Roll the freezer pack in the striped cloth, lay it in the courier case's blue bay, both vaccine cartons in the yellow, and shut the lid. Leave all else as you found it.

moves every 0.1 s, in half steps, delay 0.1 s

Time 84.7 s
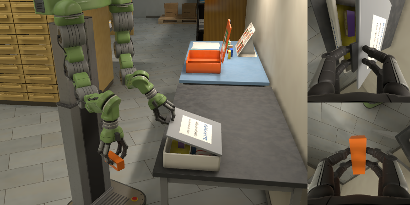C523 R455692542500600500577500564031t518476646i518523646m482523646r482477647e419649608 L518687625556582489581443485013t518514644i518485643m482485643r482513643e460658702

L543422494t500507503i500494504m500494504r500507504
L547426494t500510503i500492504m500491504r500510504
L553430493i500491504m500491504
L558434491t500502501m500495502r500503501
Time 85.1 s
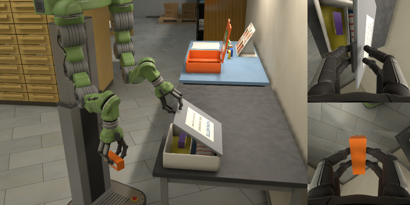C523 R454692542500600500577500564031t518476646i518523646m482523646r482477647e419649608 L526673623556582489581443485026t518520646i518479647m482479647r482520647e464654697

L564438492t500499500
L566440492i500501500r500499500
L570444491i500502499m500501499
L572450489i500503499m500502499
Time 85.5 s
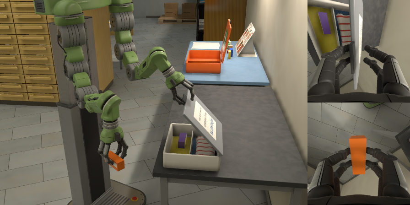C523 R455692542500600500577500564031t518476646i518523646m482523646r482477647e419649608 L542659620556582490581443485029t518521647i518475648m482475648r482521647e474645686

L574456489i500504499m500503499
L576462490i500504499m500503499
L580468488i500504498
L582474488
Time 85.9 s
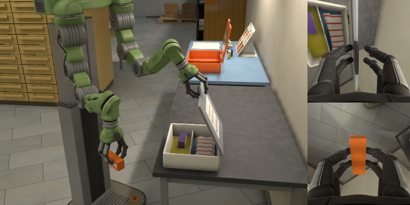C523 R455692542500600500577500564031t518476646i518523646m482523646r482477647e419649608 L558651617556582490581443485026t518521647i518479647m482478647r482521647e485636680

Rr500511496 L582478488
L582484488
L584490487m500501500
L582496488i500501500
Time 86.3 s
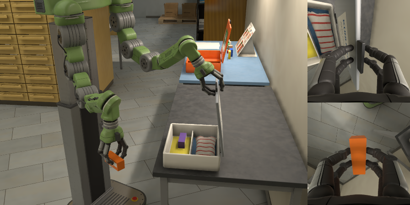C523 R455692542500600500577500564031t518476646i518523646m482523646r482477646e419650608 L576648614556582490581443485025t518521647i518480646m482479647r482521647e496627675

L574500489
L560504492
L543504495
L526502499
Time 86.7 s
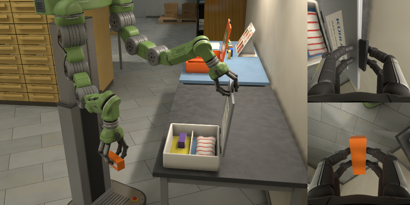C523 R455692542500600500577500564031t518476646i518523646m482523646r482477646e419650608 L589648612556582490581443485024t518521647i518480646m482480647r482521647e502620672

L512500502
L502500502i500500501
hold
hold
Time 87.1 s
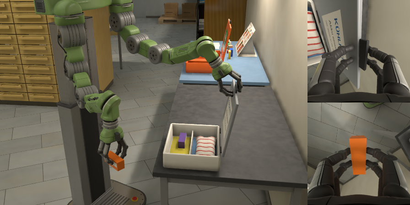C523 R455692542500600500577500564031t518476646i518523646m482523646r482477646e419650608 L592648611556582490581443485025t518521647i518480647m482480647r482521647e504618672

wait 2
R534498535500512500500 Lt500499500
R570502566500524500500
R586506580500530500500 Li500500499
R586508580500530500500
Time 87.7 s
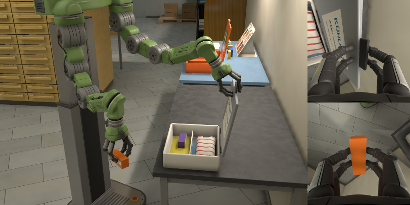C523 R464693550500600500584500555031t518476646i518523646m482523646r482477646e422651612 L592649611556582490581443485025t518521647i518480647m482480647r482521647e504618672

R586508580500530500500
R586508580500530498500
R585508578500530498500
R585508578500530498500 Lt501499499
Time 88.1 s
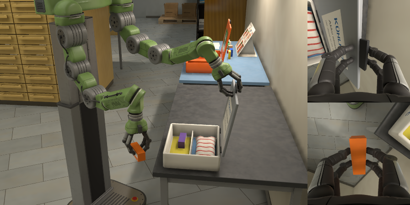C523 R482695566500600500594501535031t518476646i518523646m482523646r482477646e429654617 L592649611556582489581443485025t518521647i518479646m482480647r482521647e504618672

R585508578500530498500
R584508580500530498500
R584508580502530498500 Lt500499500
R585508578502530498500
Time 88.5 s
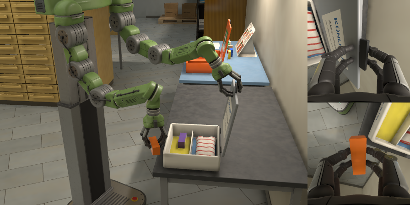C523 R501698582499600499599501514031t518476646i518523646m482523646r482477646e437653621 L592649611556582489581443485025t519520646i518479646m482480647r482521647e504618672

R585508578500530498500
R583508577500530498500 Lt499499500i500500501
R579508573500528498500
R570506564500524498500
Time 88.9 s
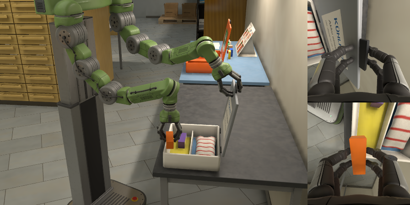C523 R519700598499600500600501492031t518476646i518523646m482523646r482477646e449649625 L592649611556582489581443485025t519520647i518479647m482480647r482521647e504618672

R547504544500516498500 Li500501500
R523500523500510498500
hold
hold
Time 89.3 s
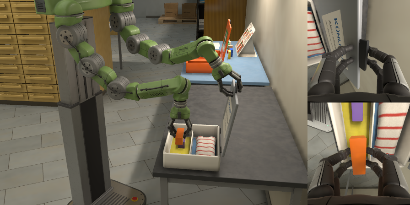C523 R528701606499600500598501481031t518476646i518523646m482523646r482477646e454647627 L592649611556582489581443485026t518520647i518479647m482480647r482521647e504618672

hold
R498498500 Li500502499
R498504502
R494534497500496500500
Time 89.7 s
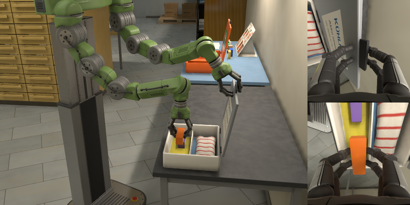C523 R528701606500600500598500481031t518476646i518523646m482523646r482477646e454647627 L592649611556582489581443485025t518520647i518479647m482480647r482521647e504618672

R493564493500492500500 Lt501499500
R493576495
R496568498500498498500
R496566499r500509498
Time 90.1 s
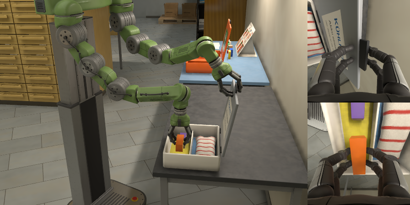C523 R527714604499600500599501485031t518476646i518523646m482523646r482477646e453648626 L592649611556582489581443485025t519520647i518479647m482480647r482521647e504618672

R498560502
R498544504
R498524502t500503499i500494498m500494498r500508498
R496512501t500501500i500498500m500498500r500503500
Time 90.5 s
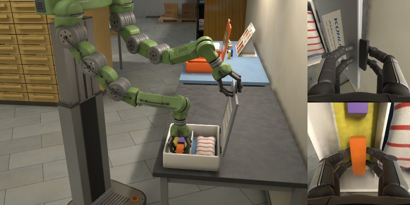C523 R527725604500600500599500485031t518476646i518523646m482523646r482477646e454648626 L592649611556582489581443485025t519520647i518479647m482480647r482521647e504618672

R498504502t500499500i500501500m500501500r500499500 Lt499499500i500502500
Rt500499500i500501500m500501500r500499500 Lt499499499
Rt500498500i500502500m500502500r500498500
Rt500498500i500502500m500503500r500498500
